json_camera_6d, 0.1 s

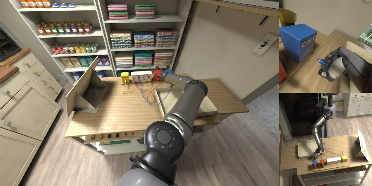R 278 -94 858, -4 27 96, 100 -8 6, 4, tips 14 26 90, 15 47 93, 5 38 52, -9 37 47. Base. Head -58 49. Camera 1472, 0 -66 -75
{"arm": {"position": [0.278, -0.094, 0.858], "rotation": [-0.089, -0.960, 0.267, 0.995, -0.076, 0.058], "gripper": 0.004, "thumb": [0.014, 0.026, 0.090], "index": [0.015, 0.047, 0.093], "middle": [0.005, 0.038, 0.052], "ring": [-0.009, 0.037, 0.047]}, "base": [0.000, 0.000, 0.000], "head": [-1.020, 0.852]}

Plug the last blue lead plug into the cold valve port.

{"arm": {"position": [0.278, -0.094, 0.858], "rotation": [-0.089, -0.959, 0.268, 0.995, -0.076, 0.058], "gripper": 0.000, "thumb": [0.015, 0.032, 0.088], "index": [0.016, 0.040, 0.090], "middle": [0.005, 0.038, 0.053], "ring": [-0.009, 0.037, 0.047]}, "base": [0.000, 0.000, 0.001], "head": [-1.020, 0.852]}
